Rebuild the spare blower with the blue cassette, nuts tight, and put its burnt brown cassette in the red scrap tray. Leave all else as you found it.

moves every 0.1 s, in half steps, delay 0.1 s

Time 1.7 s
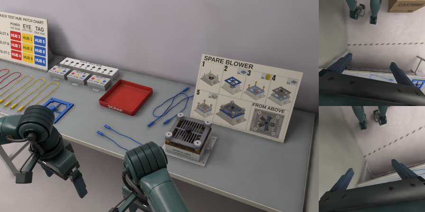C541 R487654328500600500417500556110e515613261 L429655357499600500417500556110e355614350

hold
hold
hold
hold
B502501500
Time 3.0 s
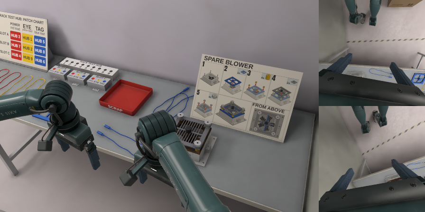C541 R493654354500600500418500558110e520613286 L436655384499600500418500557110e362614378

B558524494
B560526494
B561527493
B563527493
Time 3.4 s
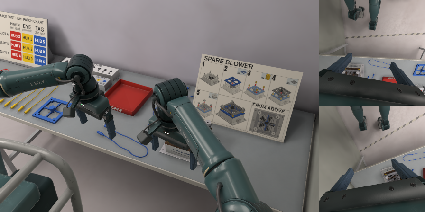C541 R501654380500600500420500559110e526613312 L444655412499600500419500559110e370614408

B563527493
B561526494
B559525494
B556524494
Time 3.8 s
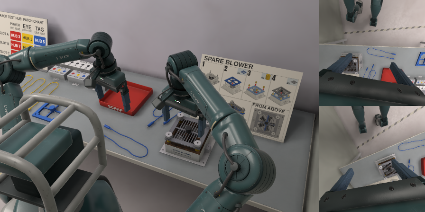C541 R509654408500600500421500561110e533613339 L453655440499600500420500561110e379614438

B551522494
B546520495
B540517496
B534514496
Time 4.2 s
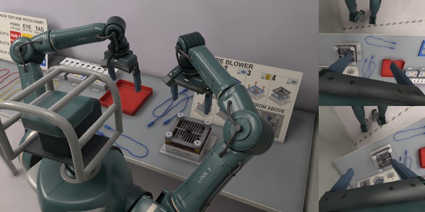C541 R516654429500600499422500562110e539613359 L460655462499600500421500562110e386614461

B527511497
B519508498
B510505499
hold
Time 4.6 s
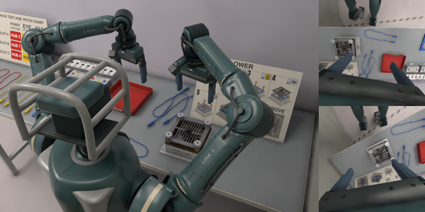C541 R519654438500600499422500563110e541613368 L464655472499600500422500562110e389614470

hold
hold
hold
hold
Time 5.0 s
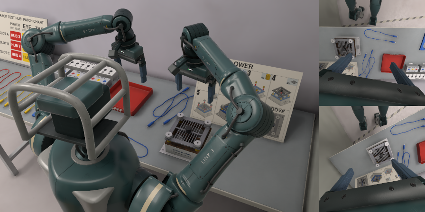C541 R519654437500600500422500563110e541613368 L463655471499600500422500562110e389614470

hold
hold
R500512500500536500460 L492500520500500500460
R501526502500572500460 L488500541500500500460
R501532502500586500460e489486488 L484502543499500498460
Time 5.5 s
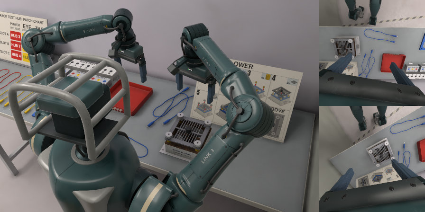C541 R519656437500600500435500576110e541613367 L462655474499600500422500562102e388616471

R503532500501590502500e486482488 L489502533500500500460
R502530499501592502500e486484491 L493500517502500499460
R502532499500592500460e483484493 L499498506502500499463
R501532502500592500460e480484497
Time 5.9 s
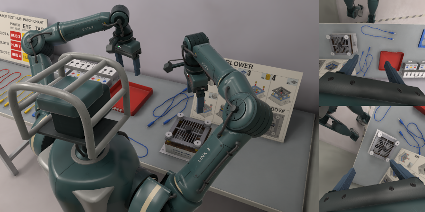C541 R519663438500600500499500600092e537609365 L460655480500600500422500562066e386617473

R501530502500592500460e486488498
R502532499500592500464e496496501
R503532500500592500500e504504502
R503532500500594500500e505504504
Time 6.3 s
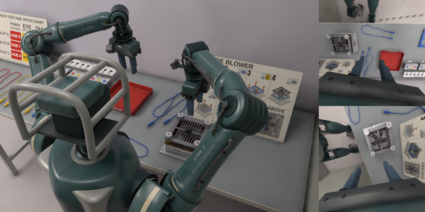C541 R519670438500600500564500577056e536608365 L460655480500600500422500562042e386617472

R503532500500594500500e508506504
R500530500500592500500e511510505
R501530502500592500500e506508505
R501532502500592500500e506508505
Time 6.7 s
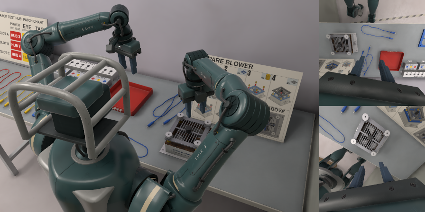C541 R520677438500600500599500516042e537609366 L460655480500600500422500562042e386617472

R500532500500592500500e504506505
R502532499500594500500e504506505
R503532500500592500500e510510507 L500500500
R503532500500592500500e507508507
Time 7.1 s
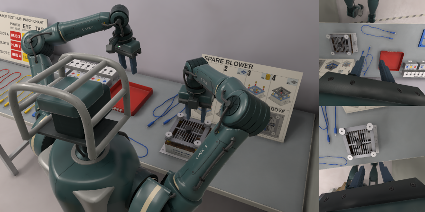C541 R520684438500600500590500455042e538611368 L460655480500600500422500562042e386617472

R501532502501594502500e505508506
R500532500500592500500e510512507
R502530499500592500500e513516508
R503532500500594500500e511514509
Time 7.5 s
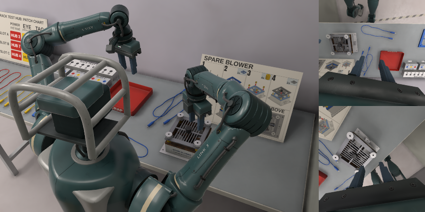C541 R520692438500600500531500405042e541614370 L460655480500600500422500562042e386617472

R501532502498592501500e508514511
R500530500498590501500e510514510
R501530502500586500500e506510508
R501526502500556500500
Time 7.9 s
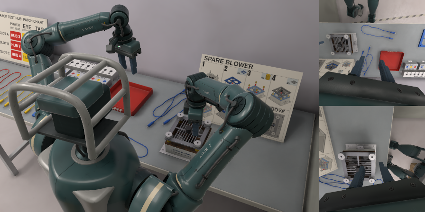C541 R521699438500600500463500407042e542617372 L460655480500600500422500562042e386617472

R500522500500524500500
R499512498
hold
hold
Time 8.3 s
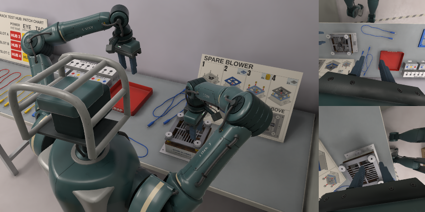C541 R521703438500600500446500416042e542617373 L460655480500600500422500562042e386617472

hold
R503522498500510500500
R506544495500518500500
R506552495500516500500
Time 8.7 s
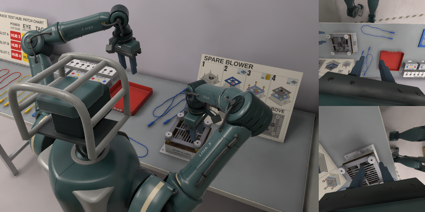C541 R521707438500600500441500420042e542618374 L460655480500600500422500562042e386617472

R505548496500514500500
R503540498
R502530499
R500516500
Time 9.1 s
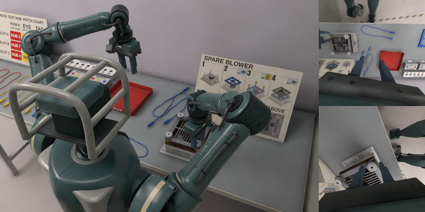C541 R522716437500600500436500423042e543621378 L460655480500600500422500562042e386617472

R500506500
hold
hold
R500500500500500500488
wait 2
R498500501
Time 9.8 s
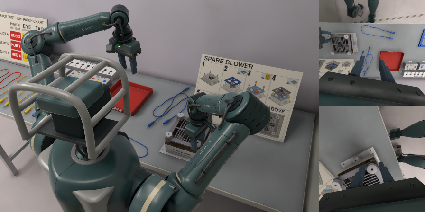C541 R522717437500600500436500423042e543621378 L460655480500600500422500562042e386617472

hold
hold
R500500500500500500486
hold
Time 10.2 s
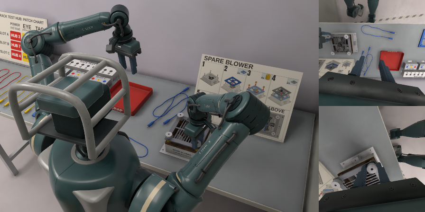C541 R522717437500600500436500423026e543621378 L460655480500600500422500562042e386617472

hold
hold
R501500502500494500500
R500500500502456499500
R500500500502414499500e536536489
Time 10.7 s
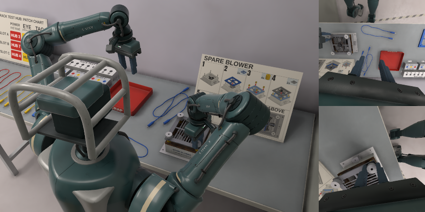C541 R522717437500600500440500420025e544622378 L460655480500600500422500562042e386617472

R500500500501396502500
R500498500501396502500
R500500500502396499500
R500500500502394499500
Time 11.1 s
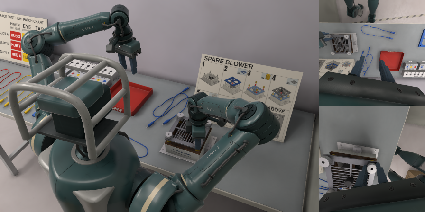C541 R522717437500600500513500401024e551630376 L460655480500600500422500562042e386617472

R500498500502396499500
R500498500503396500500
R500498500503396500500
R500498500503394500500e511516495
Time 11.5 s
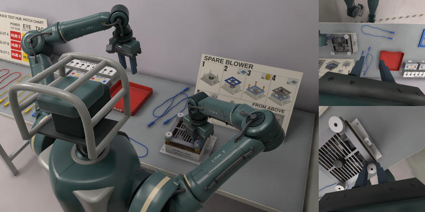C541 R522717437500600499581500441024e555636375 L460655480500600500422500562042e386617472

R500498500503394500500
R500498500503394500500
R500498500502396499500
R500498500500396500500e508514497
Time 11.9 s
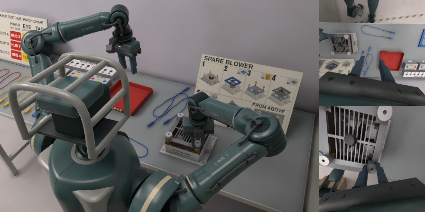C541 R522717437500600500599500517024e557640375 L460655480500600500422500562042e386617472

R500498500500396500500
R500498500502396499500
R500498500502394499500e506512498
R500498500502394499500
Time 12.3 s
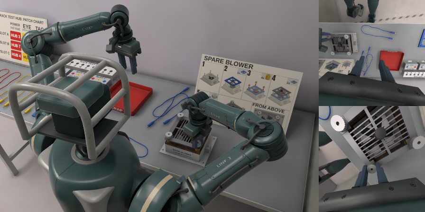C541 R522717437500600499557500582024e558643375 L460655480500600500422500562042e386617472

R500498500502394499500
R500498500502396499500
R500498500502396499500e503508498
R500498500503394500500
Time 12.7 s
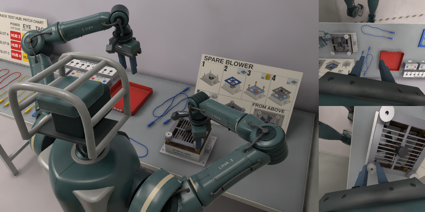C541 R522717437500600499480501598024e559647374 L460655480500600500422500562042e386617473

R500498500503394500500
R500498500502396499500e503508498
R500498500502396499500
R500498500502402499511
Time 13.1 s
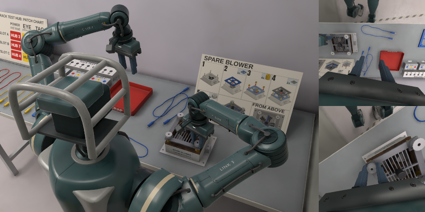C541 R522717437500600500416500554024e560649374 L460655480500600500422500562042e386617472

R500498500500436500500
R500500500500480500500
R498500501500536500500
R500500500500580500500e497486500
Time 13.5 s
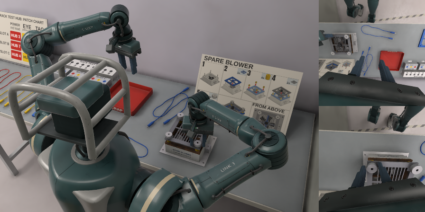C541 R522717437500600500402500519035e561650374 L460655480500600500422500562042e386617472

R500500500500598500500
R500502500500602500500
R500500500498602501500e496488501
R500500500500600503500
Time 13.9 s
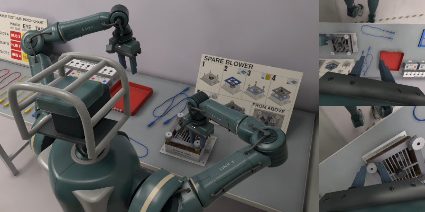C541 R522717437501600500444501583035e560647374 L460655480500600500422500562042e386617473

R500500500501600502500
R500500500500602500500e494484502
R500500500498602501500
R500500500498602501500
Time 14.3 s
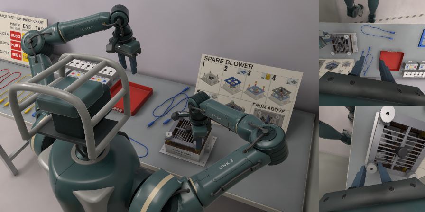C541 R522717437500600500508500600035e559645374 L460655480500600500422500562042e386617472

R502500499500602500500
R500500500500600500500e493480500
R498500501498600501500
R500498500498600501500
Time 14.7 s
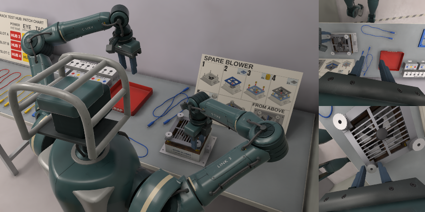C541 R522717437500600500581500558035e557641375 L460655480500600500422500562042e386617472

R500500500500602500500
R500500500500602500500e490480503
R500500500500600500500
R500500500500600500500
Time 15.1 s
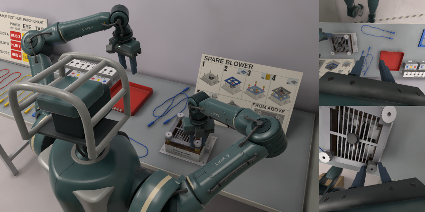C541 R522717437500600500599500485035e556637375 L460655480500600500422500562042e386617473

R499500498498602501500
R500500500498602501500e485476503
R500500500500600500500
R500500500500600500500
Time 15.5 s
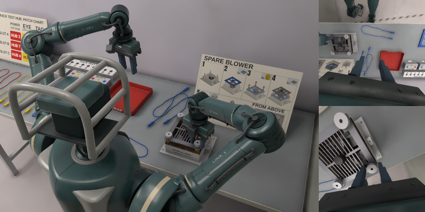C541 R522717437500600500560500420035e553632375 L460655480500600500422500562042e386617472

R500500500498602501500
R500500500498602501500
R500500500500600500500
R500500500500600500500e477470506
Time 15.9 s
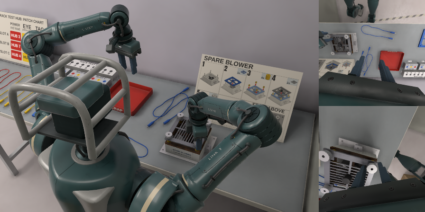C541 R522717437500600500487500401035e549628376 L460655480500600500422500562042e386617472

R502500499498602501500
R500500500498596501485
R500500500500562500500
R500500500500526500500
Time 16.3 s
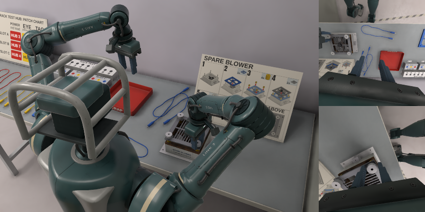C541 R522717437500600500425500434027e545622377 L460655480500600500422500562042e386617473

hold
hold
R500500500500456500492
R500500500500414500500
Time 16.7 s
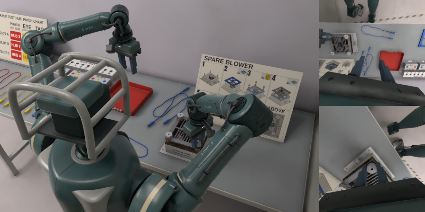C541 R522717437500600500424500435026e546623377 L460655480500600500422500562042e386617473

R500500500500400500500
R500498500502398499500
R500498500502398499500
R500498500502400499500e514520495
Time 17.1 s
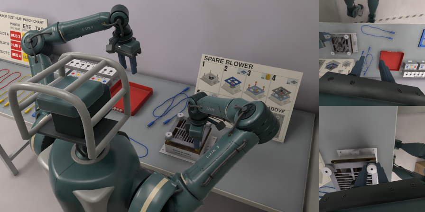C541 R522717437500600500481500402026e550628376 L460655480500600500422500562042e386617473

R500498500502398499500
R500498500503398500500
R500498500501400502500
R500498500500400500500e510516497
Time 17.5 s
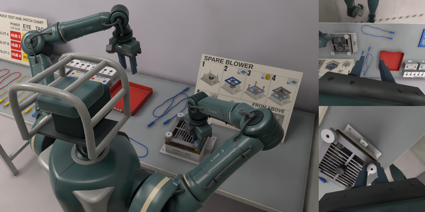C541 R522717437500600500563500422026e554635375 L460655480500600500422500562042e386617472

R500498500502398499500
R500498500503398500500
R500498500500398500500
R500498500500400500500e507514500
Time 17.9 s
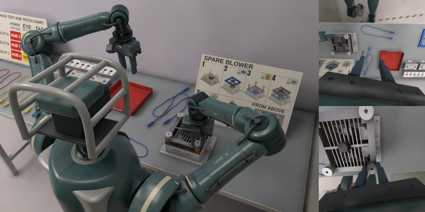C541 R522717437500600500598500479026e556638375 L460655480500600500422500562042e386617472

R500498500500400500500
R500498500500400500500
R500498500503398500500
R500498500503398500500e505510496
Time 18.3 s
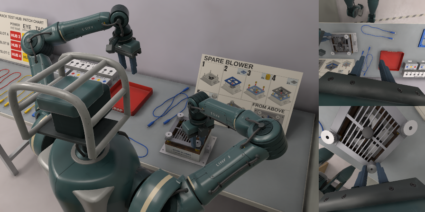C541 R522717437500600499579500561026e558643374 L460655480500600500422500562042e386617473

R500498500502400499500
R500498500502400499500
R500498500502398499500
R500498500502398499500e503510500
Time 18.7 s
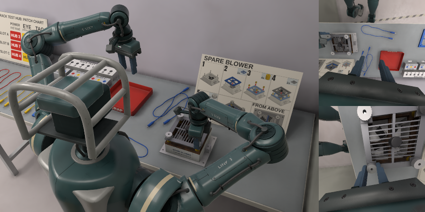C541 R522717437500600500514500599026e559646374 L460655480500600500422500562042e386617473

R500498500502400499500
R500498500502398499500
R500498500502398499500
R500498500500398500500e502506499
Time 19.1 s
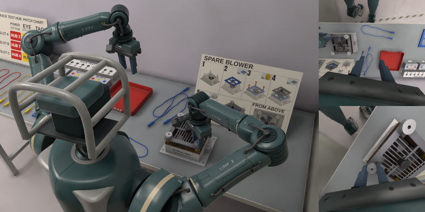C541 R522717437500600500441500581026e560649374 L460655480500600500422500562042e386617473

R500498500500398500500
R500498500502406499510
R500498500502440499500
R500498500500482500500
